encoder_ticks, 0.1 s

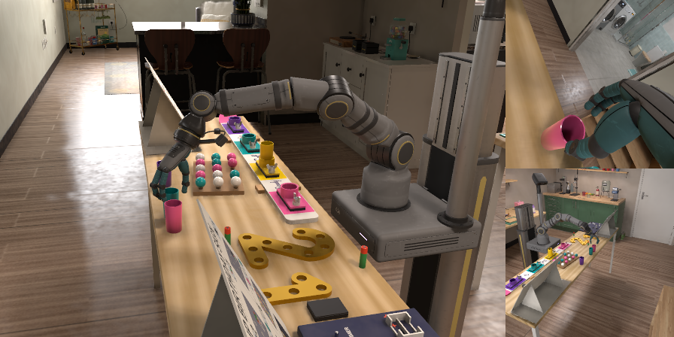R joints -19 47 -38 60 57 56 -54, 657 52 101, 0 0 -100, 88 48 0, 49, tips 13 8 105, 18 70 106, 3 70 105. Torso joints 429. Base. Camera 785 1143 589, -26 -89 -36, -96 27 2
1832,2584,1615,2732,2696,2681,1435,49,13,8,105,18,70,106,3,70,105,429,0,0,2048

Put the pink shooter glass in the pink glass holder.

1833,2592,1632,2766,2710,2645,1404,50,13,8,105,18,70,106,3,70,105,429,0,0,2048
